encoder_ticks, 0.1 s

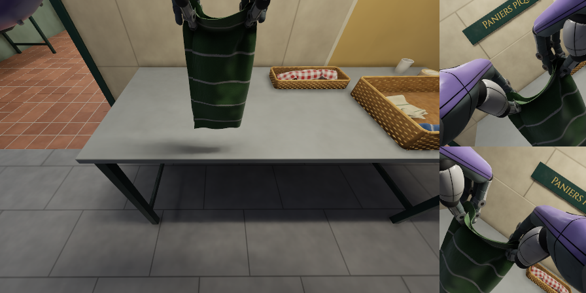R joints 151 43 -93 116 65 -66 71, 553 -53 388, 37 15 -92, 90 20 40, 0, tips 16 43 122, 21 57 125, 4 55 124, -13 53 122. L joints 126 38 -63 116 56 -85 61, 553 50 388, 38 -15 -91, -90 19 -40, 0, tips 16 -41 125, 22 -54 127, 4 -50 126, -12 -45 120. Torso joints 387. Base. Head 0 49. Camera 178 1 464, 66 0 -75, 0 -100 0
3767,2536,987,3363,2790,1297,2853,0,16,43,122,21,57,125,4,55,124,-13,53,122,3485,2480,1330,3363,2680,1083,2744,0,16,-41,125,22,-54,127,4,-50,126,-12,-45,120,387,0,0,2048,2049,2602

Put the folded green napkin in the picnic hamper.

3768,2537,988,3364,2790,1296,2853,0,16,50,119,20,50,122,4,54,124,-13,53,122,3486,2479,1330,3364,2680,1082,2745,0,17,-59,118,20,-41,122,5,-44,123,-12,-46,121,387,4,-19,2048,2049,2602
